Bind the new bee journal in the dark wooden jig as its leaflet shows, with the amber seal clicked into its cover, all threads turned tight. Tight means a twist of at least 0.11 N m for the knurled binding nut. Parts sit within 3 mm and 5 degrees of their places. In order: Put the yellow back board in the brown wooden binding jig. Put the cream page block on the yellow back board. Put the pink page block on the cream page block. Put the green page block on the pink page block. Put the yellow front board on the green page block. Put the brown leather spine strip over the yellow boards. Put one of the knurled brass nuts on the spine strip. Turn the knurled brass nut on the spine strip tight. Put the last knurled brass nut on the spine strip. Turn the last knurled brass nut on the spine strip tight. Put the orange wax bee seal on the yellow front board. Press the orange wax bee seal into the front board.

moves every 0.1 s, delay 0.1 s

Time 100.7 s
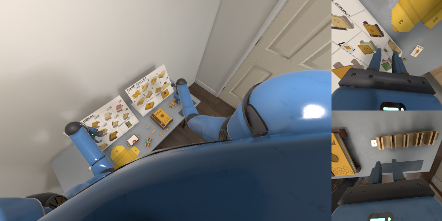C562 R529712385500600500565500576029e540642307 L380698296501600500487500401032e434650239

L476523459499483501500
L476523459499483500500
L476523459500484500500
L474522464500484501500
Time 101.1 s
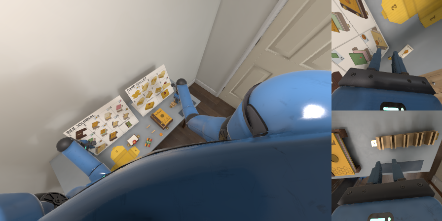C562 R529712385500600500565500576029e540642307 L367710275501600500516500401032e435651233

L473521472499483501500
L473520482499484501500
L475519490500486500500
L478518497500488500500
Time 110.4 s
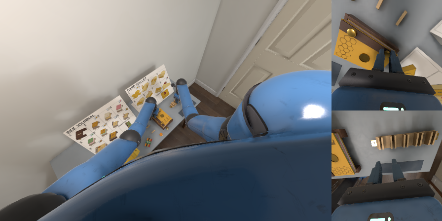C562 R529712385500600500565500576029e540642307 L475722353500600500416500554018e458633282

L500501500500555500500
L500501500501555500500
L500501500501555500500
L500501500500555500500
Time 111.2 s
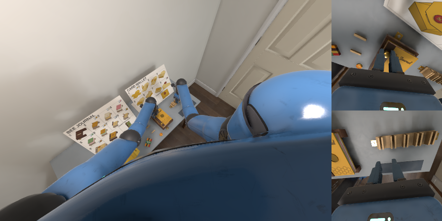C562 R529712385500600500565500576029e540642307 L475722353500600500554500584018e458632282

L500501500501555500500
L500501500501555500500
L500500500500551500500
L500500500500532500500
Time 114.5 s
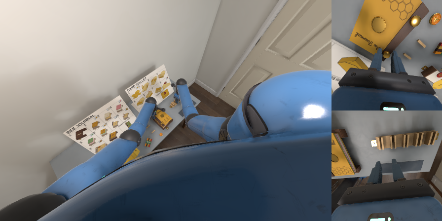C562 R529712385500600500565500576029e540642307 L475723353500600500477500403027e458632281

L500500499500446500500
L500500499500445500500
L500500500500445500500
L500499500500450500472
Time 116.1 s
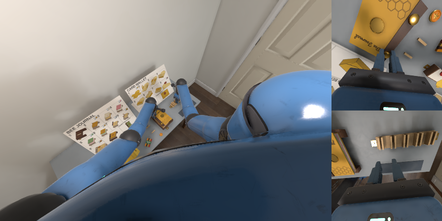C562 R529712385500600500565500576029e540642307 L475723353500600500444500417018e458632281

L500500500500554500500
L500500500500554500500
L500500500500554500500
L500500500501555500500
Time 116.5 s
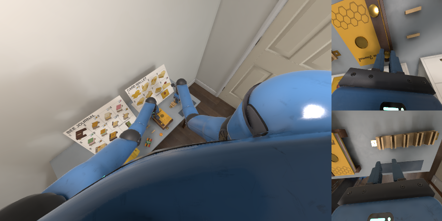C562 R529712385500600500565500576029e540642307 L475723353500600500403500476018e458632282

L500500500501555500500
L500500500500554500500
L500500500500554500500
L500500500500554500500
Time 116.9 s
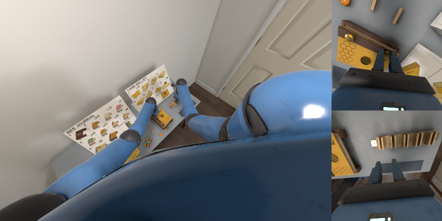C562 R529712385500600500565500576029e540642307 L475723353500600500417500556018e458632282

L500500500500554500500
L500500500500554500500
L500500500500555500500
L500500500500555500500
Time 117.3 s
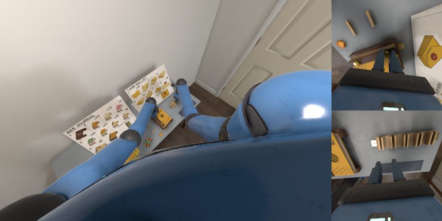C562 R529712385500600500565500576029e540642307 L475723353500600500496500600018e458632282

L500500500500554500500
L500500500500554500500
L500500500500554500500
L500500500501554500500
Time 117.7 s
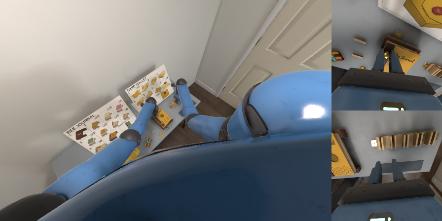C562 R529712385500600500565500576029e540642307 L475723353500600500564500577018e458632282

L500500500501555500500
L500500500500551500500
L500500500500531500500
L500500500500511500500
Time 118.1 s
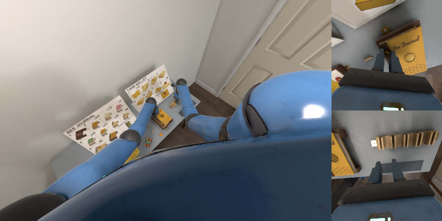C562 R529712385500600500565500576029e540642307 L475723353500600500600500501018e458632282

hold
hold
L500500500500500500510
L500500500500497500509
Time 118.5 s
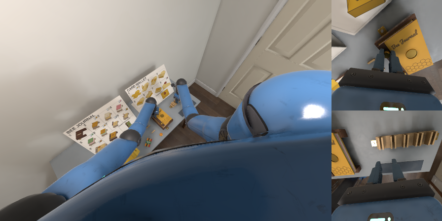C562 R529712385500600500565500576029e540642307 L475723353500600500600500497018e458632282

L500500500500478500500
L500499500500457500500
L500499500500448500500
L500500499500446500500
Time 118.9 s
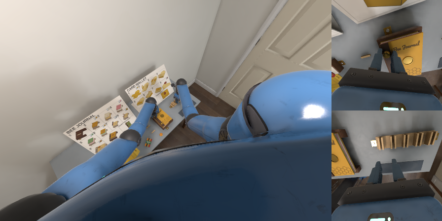C562 R529712385500600500565500576029e540642307 L475723353500600500592500540027e458632282

L500500499500445500500
L500499500500445500500
L500499500500446500500
L500499500500446500500
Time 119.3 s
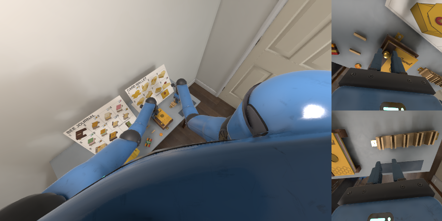C562 R529712385500600500565500576029e540642307 L475723353500600500522500598027e458633281

L500500500500446500500
L500500500500446500500
L500499500500445500500
L500499500500445500500
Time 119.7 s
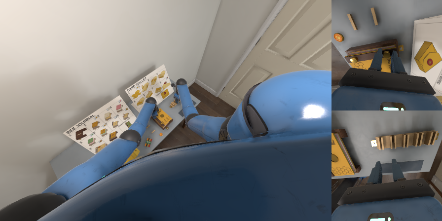C562 R529712385500600500565500576029e540642307 L475723353500600500443500582027e458632281

L500500499500446500500
L500500500500446499500
L500499500500446499500
L500499500500446500500
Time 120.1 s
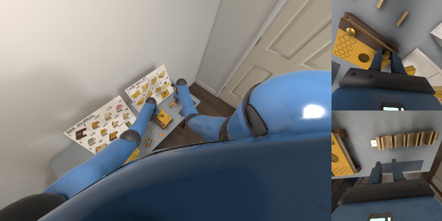C562 R529712385500600500565500576029e540642307 L475723353500600500401500513027e458633281

L500500499500445500500
L500500500500445500500
L500500500500446500500
L500499500500446500500
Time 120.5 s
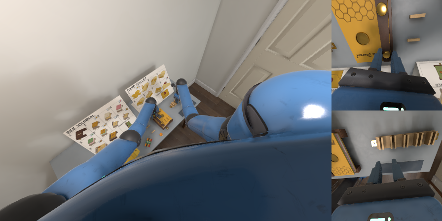C562 R529712385500600500565500576029e540642307 L475723353500600500424500435027e458633281

L500500500500446500500
L500500500500446500500
L500499500500445499500
L500499499500445499500
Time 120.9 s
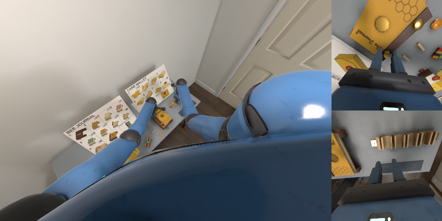C562 R529712385500600500565500576029e540642307 L475723353500600500498500400027e458632281

L500500499500446500500
L500500500500446500500
L500500500500445500500
L500500500500449500473
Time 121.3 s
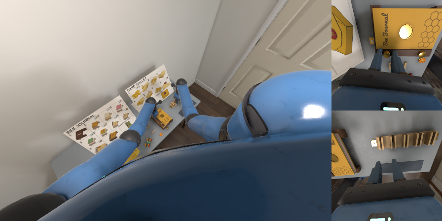C562 R529712385500600500565500576029e540642307 L475723353500600500573500431027e458633281

L501499500500468500500
L501499500500492500500
L500500500500521500500
L500500500500543500500
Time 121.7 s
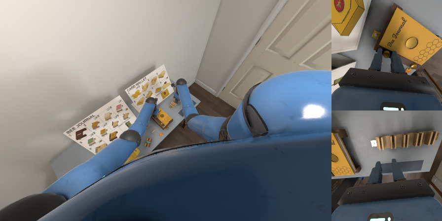C562 R529712385500600500565500576029e540642307 L475723353500600500581500442018e458632281

L500500500500552500500
L500500500500554500500
L500500500500555500500
L500500500500555500500
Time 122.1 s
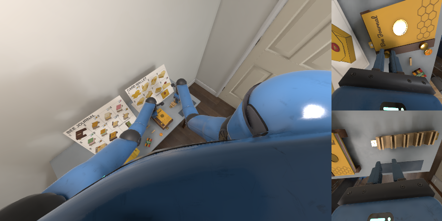C562 R529712385500600500565500576029e540642307 L475723353500600500513500401018e458632282

L500500500500554500500
L500500500500554500500
L500500500500555500500
L500500500500554500500
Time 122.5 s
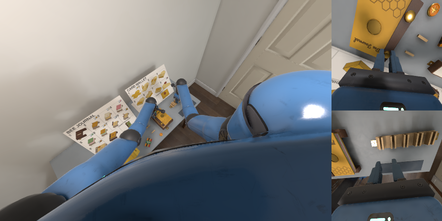C562 R529712385500600500565500576029e540642307 L475723353500600500444500417018e458632282

L500500500500554500500
L500500500500554500500
L500500500500555500500
L500500500500555500500
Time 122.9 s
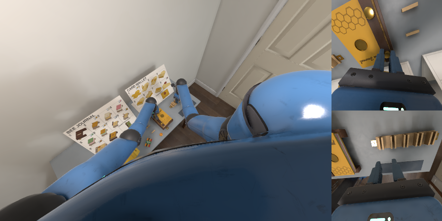C562 R529712385500600500565500576029e540642307 L475723353500600500400500497018e458632282

L500500500500554500500
L500500500500554500500
L500500500500554500500
L500500500500554499500
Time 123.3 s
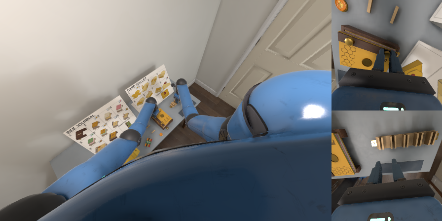C562 R529712385500600500565500576029e540642307 L475723353500600500430500572018e458632282

L500500500500555499500
L500500500500555500500
L500500500500554500500
L500500500501554500500
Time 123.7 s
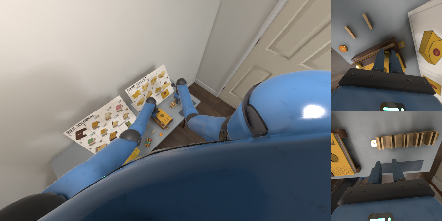C562 R529712385500600500565500576029e540642307 L475723353500600500506500600018e458632282

L500500500501555500500
L500500500500555500500
L500500499500554500500
L500500499500554500500
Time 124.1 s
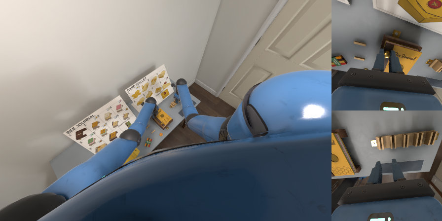C562 R529712385500600500565500576029e540642307 L475723353500600500571500570018e458632282

L500500500500555500500
L500500500500551500500
L500500500500531500500
hold
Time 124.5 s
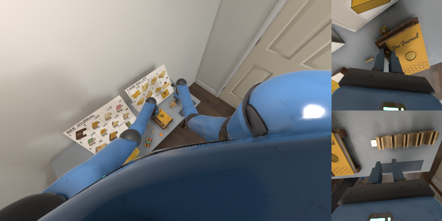C562 R529712385500600500565500576029e540642307 L475723353500600500600500499018e458632282

L500500500500502500500
hold
hold
L500500500500500500510
L500500500500497500500
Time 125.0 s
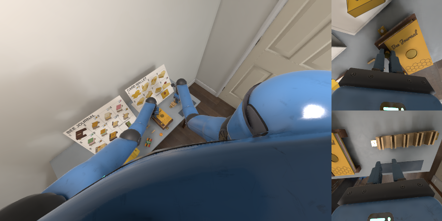C562 R529712385500600500565500576029e540642307 L475723353500600500600500497018e458632282

L500499500500478500500
L500499500500457500500
L500500499500448500500
L500500499500446500500
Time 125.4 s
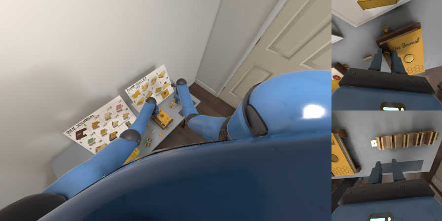C562 R529712385500600500565500576029e540642307 L475723353500600500595500530028e458632282

L500499500500445500500
L500499500500445500500
L500500500500446500500
L500500500500446500500
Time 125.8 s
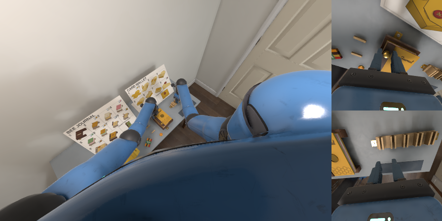C562 R529712385500600500565500576029e540642307 L475723353500600500532500595028e458633281

L500499500500446500500
L500499500500446500500
L500499500500446500500
L500499500500445500500
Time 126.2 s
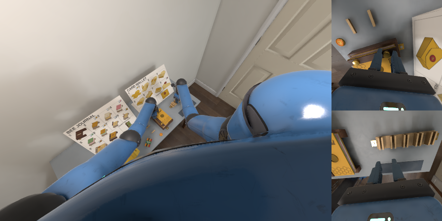C562 R529712385500600500565500576029e540642307 L475723353500600500452500588028e458633281

L500500499500445500500
L500500500500446500500
L500500500500446500500
L500499500500446499500
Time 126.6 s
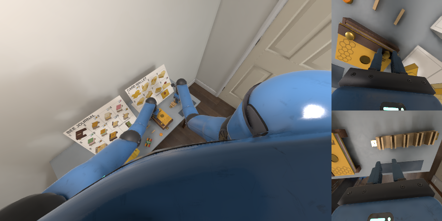C562 R529712385500600500565500576029e540642307 L475723353500600500403500523028e458633281

L500500500500446499500
L500500500500445500500
L500499500499445500500
L500499500500446500500
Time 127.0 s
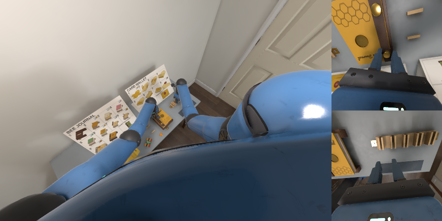C562 R529712385500600500565500576029e540642307 L475723353500600500418500443028e458632282

L500500500500446500500
L500500499500446500500
L500499500500445500500
L500500499500445500500
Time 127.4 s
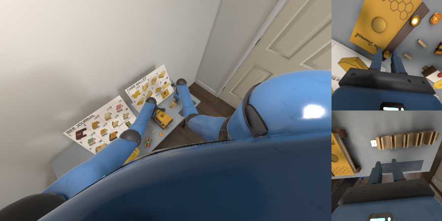C562 R529712385500600500565500576029e540642307 L475723353500600500487500401028e458632282

L500500500500446500500
L500500500500446500500
L500500500500445500500
L500500499500449500472
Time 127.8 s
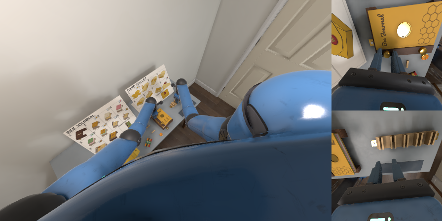C562 R529712385500600500565500576029e540642307 L475723353500600500557500418028e458632282

L500500499500468500500
L500500500500492500500
L500499500500521500500
L500499500500543500500
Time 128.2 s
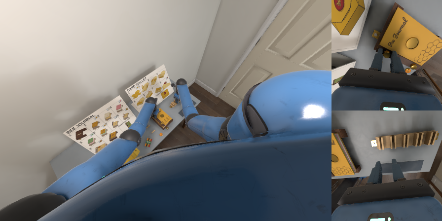C562 R529712385500600500565500576029e540642307 L475723353500600500588500453018e458632282

L500499500501553500500
L500499500501555500500
L500499500500554500500
L500499500500554500500
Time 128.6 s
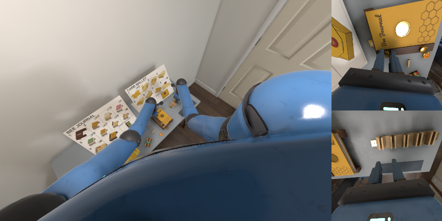C562 R529712385500600500565500576029e540642306 L475723353500600500533500406018e458633281

L500499500500555500500
L500499500500554500500
L500499500500554500500
L500499500500555500500
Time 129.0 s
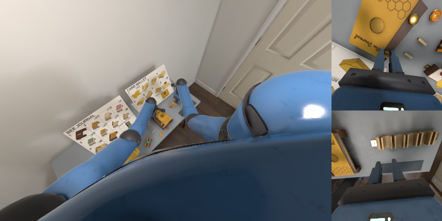C562 R529712385500600500565500576029e540642307 L475723353500600500444500417018e458632281

L500499500500555500500
L500499500500554500500
L500499500500554500500
L500499500501555500500
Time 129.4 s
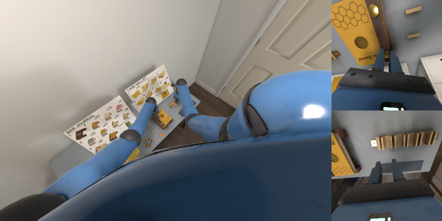C562 R529712385500600500565500576029e540642307 L475723353500600500401500486018e458632282

L500499500501554500500
L500499500500554500500
L500499500500555500500
L500499500500555500500
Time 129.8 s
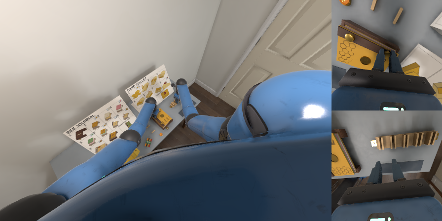C562 R529712385500600500565500576029e540642307 L475723353500600500423500564018e458632282

L500499500500554500500
L500499500500554500500
L500499500500554500500
L500499500500554500500
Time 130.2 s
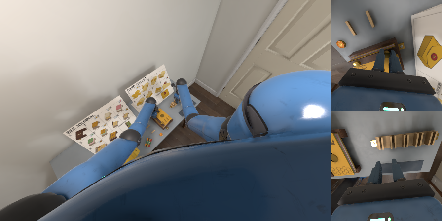C562 R529712385500600500565500576029e540642307 L475723353500600500496500600017e458632282

L500499500501555500500
L500499500501555500500
L500499500500554500500
L500499500500554500500
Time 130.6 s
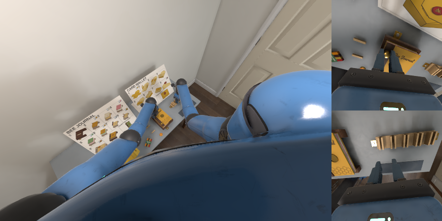C562 R529712385500600500565500576029e540642307 L475723353500600500572500570017e458632282

L500499500500554500500
L500499500500551500500
L500499500501532500500
hold
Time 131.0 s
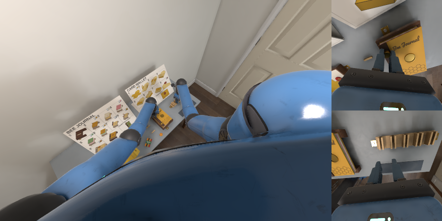C562 R529712385500600500565500576029e540642307 L475723353500600500600500507017e458632282

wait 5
L500498500
hold
hold
L500499500500501499510
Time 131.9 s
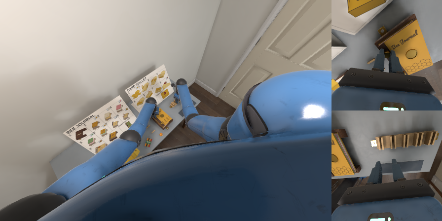C562 R529712385500600500565500576029e540642306 L475723353500600500600500497017e458633281

L500499500500499499500
L500498500500480500500
L500498500500460500500
L500500499500452500500
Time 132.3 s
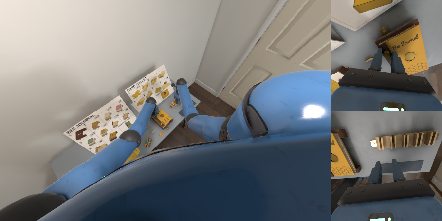C562 R529712385500600500565500576029e540642307 L475722353500600500598500518027e458633281

L500501499500450500500
L500500499500449500500
L500499500500450499500
L500499500500450499500
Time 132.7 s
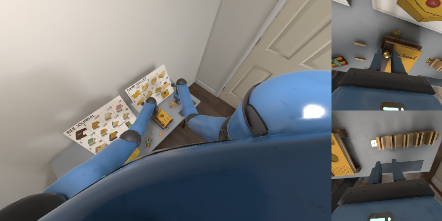C562 R529712385500600500565500576029e540642307 L475723353500600501550499587027e458633281

L500500499499450500500
L500500499499450500500
L500499500500450500500
L500499500500450500500
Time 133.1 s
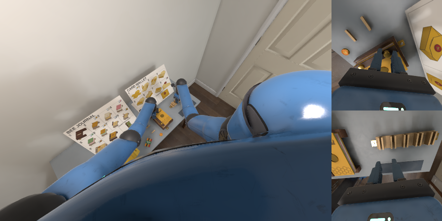C562 R529712385500600500565500576029e540642307 L475723353500600500485500599027e458633281

L500500500500450500500
L500500500500449500500
L500499500500450500500
L500499500500450500500
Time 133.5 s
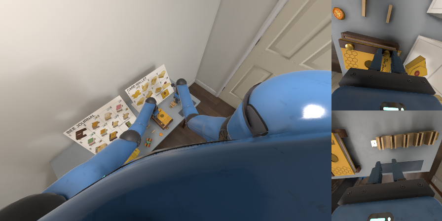C562 R529712385500600500565500576029e540642307 L475722353500600500415500552027e458633281

L500500499500450500500
L500500499500450500500
L500500500500453500472
L500500500500470499500
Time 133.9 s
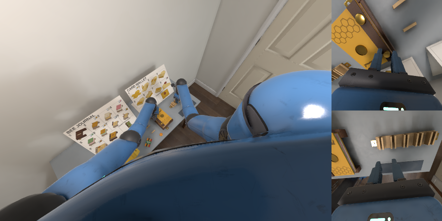C562 R529712385500600500565500576029e540642307 L475723353500600500402500480027e458633281

L500499500500492499500
L500499500500521500500
L500500500500544500500
L500500500500552500500
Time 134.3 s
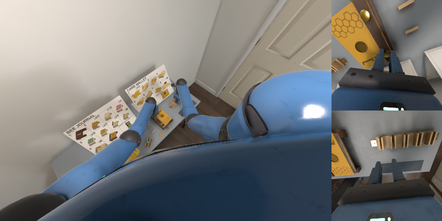C562 R529712385500600500565500576029e540642307 L475722353501600500400501505018e458633281

L500500500500554501500
L500500500500554500500
L500500500500554500500
L500500500500555500500
